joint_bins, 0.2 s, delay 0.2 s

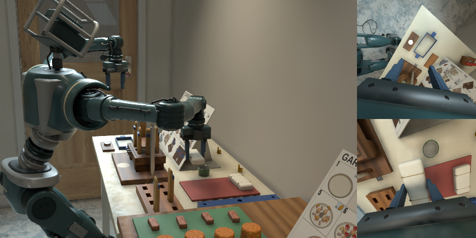R joints 97 69 -101 107 -89 85 -27, 428 -347 114, 1 0 -100, 90 -43 1, 50. L joints 127 49 -102 110 -62 97 -30, 391 202 302, 0 0 -100, 100 -1 0, 64. Torso joints 301. Base. Camera -561 -1476 658, 60 76 -26, 79 -62 3

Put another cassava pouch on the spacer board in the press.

137 117 138 138 140 140 149 98 128 128 128 128 128 128 128 149 128 128 128 128
